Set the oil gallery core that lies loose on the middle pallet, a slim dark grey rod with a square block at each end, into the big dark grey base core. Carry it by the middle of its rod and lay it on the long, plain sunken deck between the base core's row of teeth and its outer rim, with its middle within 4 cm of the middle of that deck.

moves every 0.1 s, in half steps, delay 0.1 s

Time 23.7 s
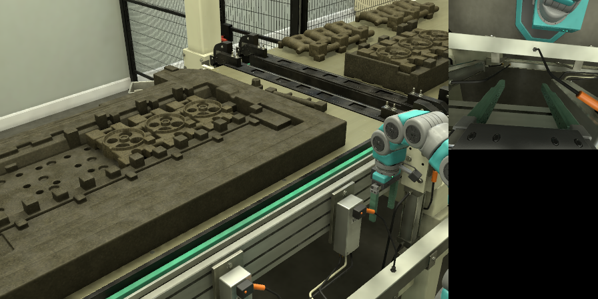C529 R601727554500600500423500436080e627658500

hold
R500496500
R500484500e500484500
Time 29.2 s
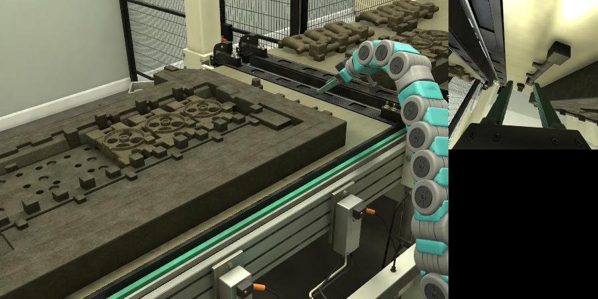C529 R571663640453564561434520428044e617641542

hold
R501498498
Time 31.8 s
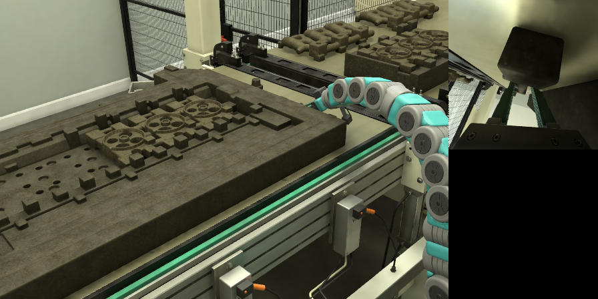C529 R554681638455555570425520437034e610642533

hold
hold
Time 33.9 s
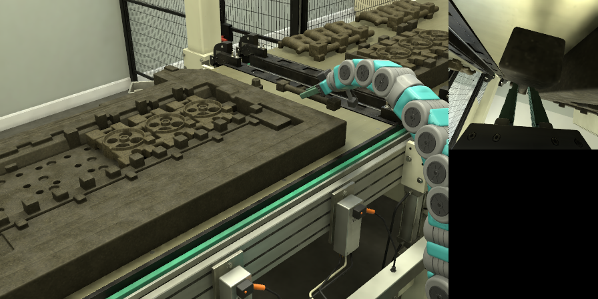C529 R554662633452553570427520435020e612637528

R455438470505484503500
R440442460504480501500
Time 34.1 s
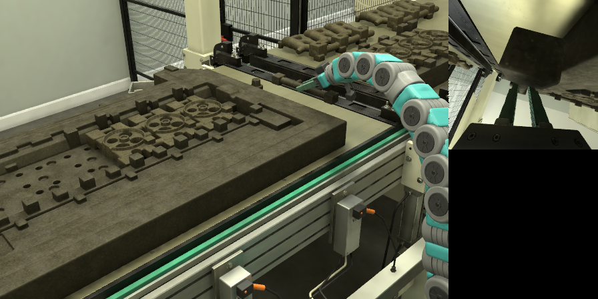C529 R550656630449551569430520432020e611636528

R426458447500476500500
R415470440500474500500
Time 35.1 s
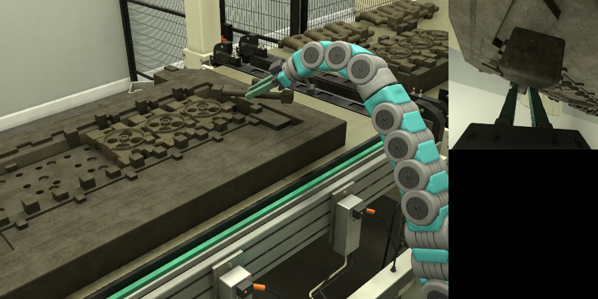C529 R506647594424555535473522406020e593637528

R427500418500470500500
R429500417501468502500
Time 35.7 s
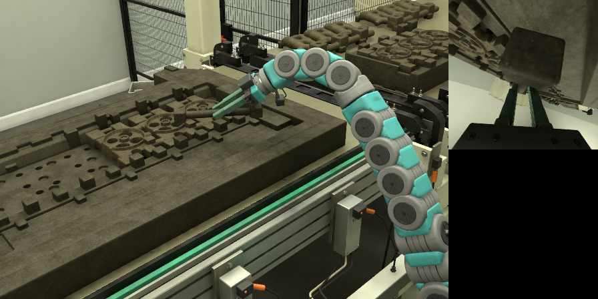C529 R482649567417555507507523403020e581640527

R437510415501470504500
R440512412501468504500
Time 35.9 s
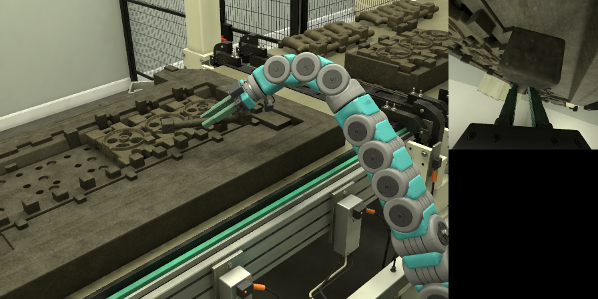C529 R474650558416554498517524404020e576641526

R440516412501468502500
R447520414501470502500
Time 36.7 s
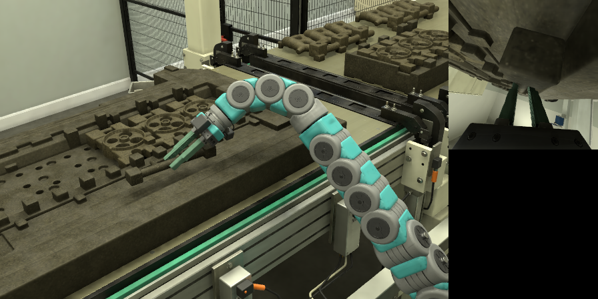C529 R454662524424555465554522419020e555652524

R492524480497494497500
R495520491
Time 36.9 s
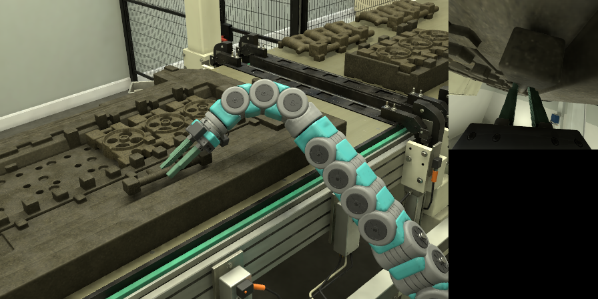C529 R452666521426555461558520421020e552655524

R499514496500498500500
R502506499
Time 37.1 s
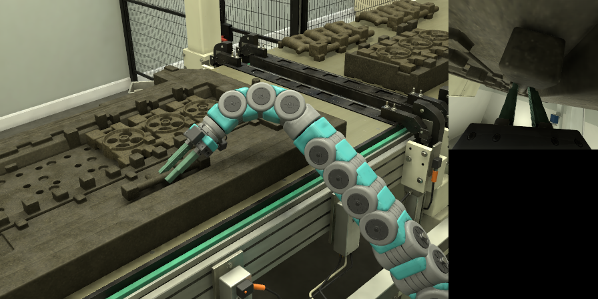C529 R452668520427555460558520421020e552654524

hold
hold
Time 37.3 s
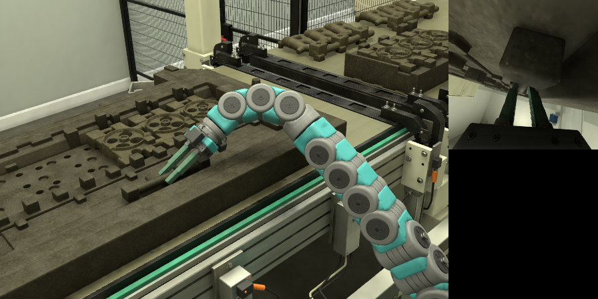C529 R451668520427555460558520421020e553654524

R502498501500500500512
hold
hold
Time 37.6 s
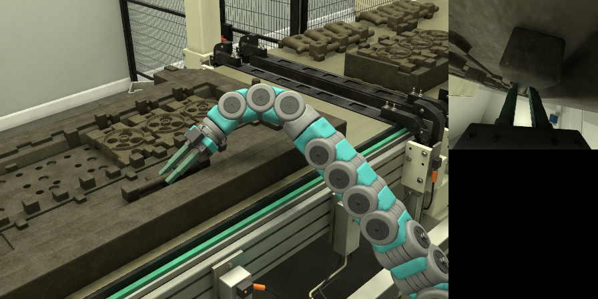C529 R451668521427555460558520421020e552655524

R502498499
hold
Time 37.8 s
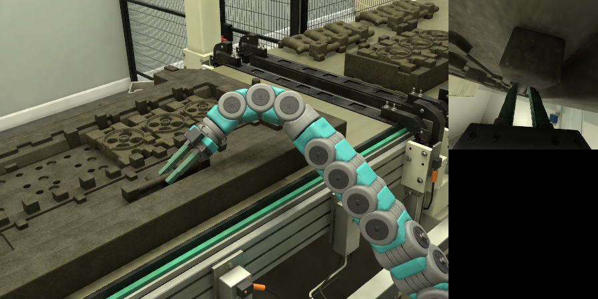C529 R451668521427555460558520421026e552655524

hold
R509492502
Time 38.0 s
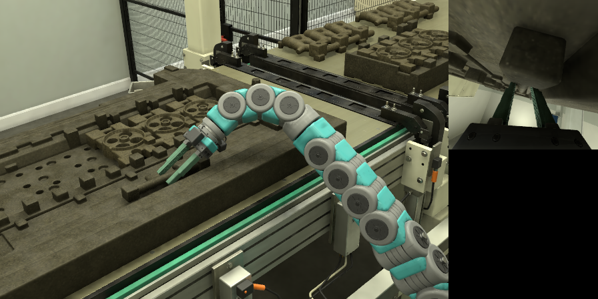C529 R451668521427555460558520421032e552655524

R519482507501500502500
R531470514501500504524
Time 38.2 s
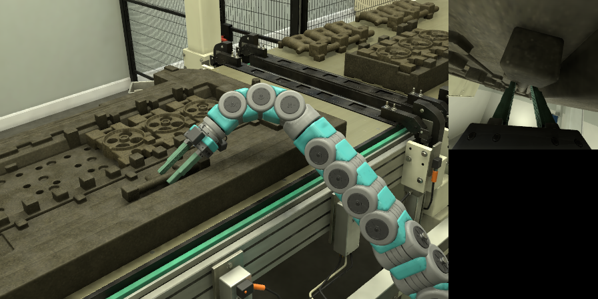C529 R452668521427555460558520421032e553654524

R541458519503500503500
R551448516508502506500
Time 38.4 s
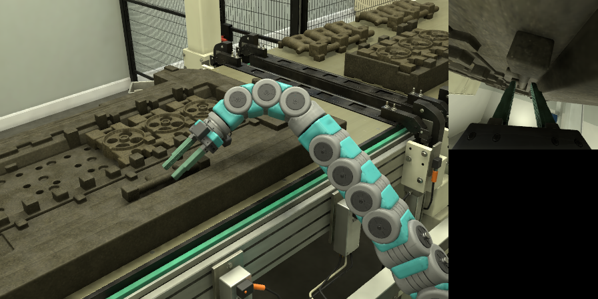C529 R456664523426554460558521421032e555653525

R562442511511504509500
R569438500514506511500
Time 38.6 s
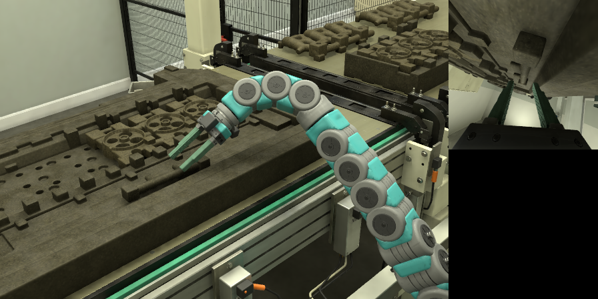C529 R461658525424553463556526421045e560650525

R567440494514508511500
R557454489513508509500
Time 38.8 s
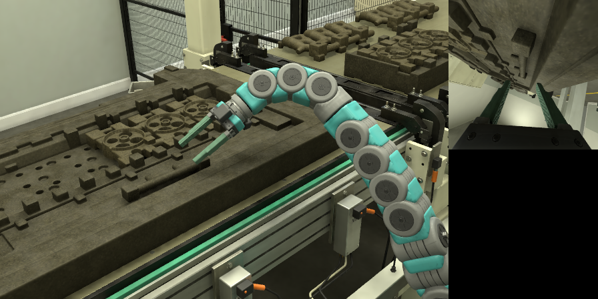C529 R469652524421552468553532421056e570643521

R548468486511508507500
R532478488507506504500
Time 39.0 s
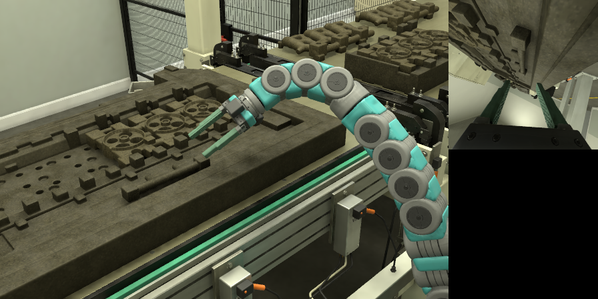C529 R475647522418550473549538421056e582636514

R517488495
hold
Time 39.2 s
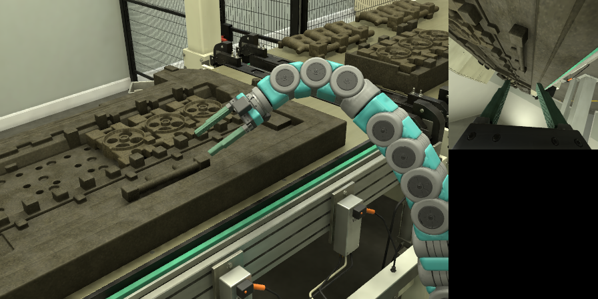C529 R477645522417550475547540421056e584634512

R501500502500500500500
hold
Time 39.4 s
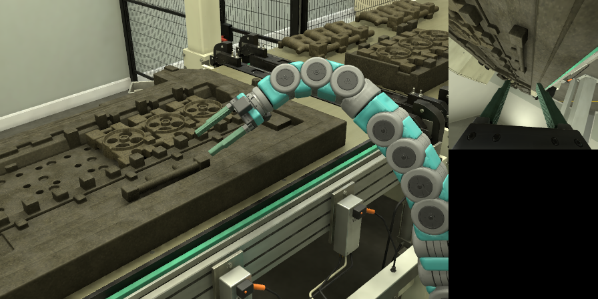C529 R477646522417550475547540421056e585634512

hold
hold
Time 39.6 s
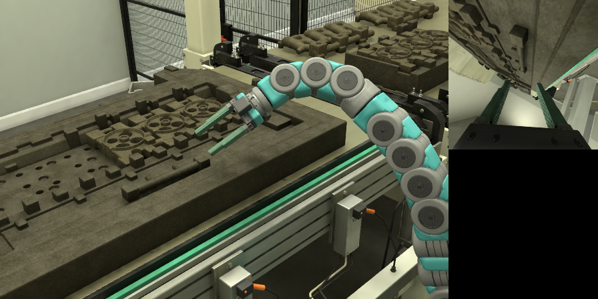C529 R477646522417550475547540421056e585634512

hold
hold
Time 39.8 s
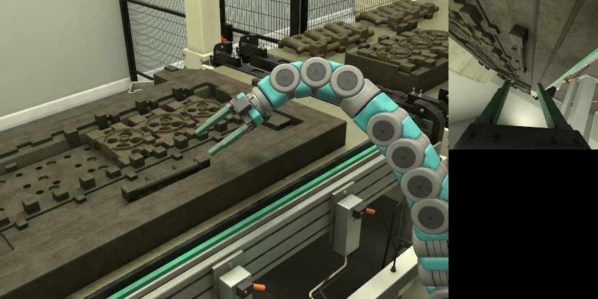C529 R477646522417550475547540421056e584634512

hold
hold
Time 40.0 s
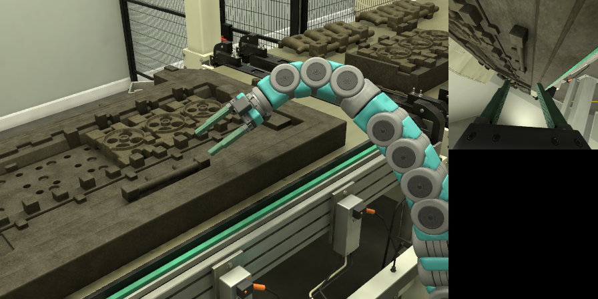C529 R477646522417550475547540421056e584634512

hold
hold
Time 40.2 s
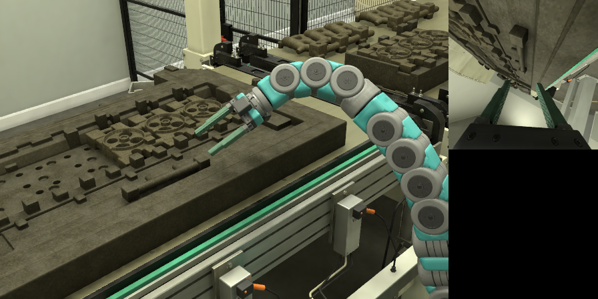C529 R477646522417550475547540421056e584634512

done
